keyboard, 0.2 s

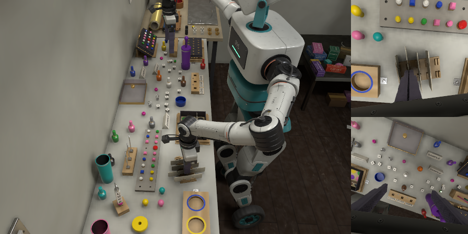R -32 768 1372, 0 100 0, -17 0 99, 128. L 46 996 737, 1 100 0, -18 0 98, 1. Base. Camera 1029, 0 69 73, 100 0 0

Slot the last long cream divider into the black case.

L> r8 x1
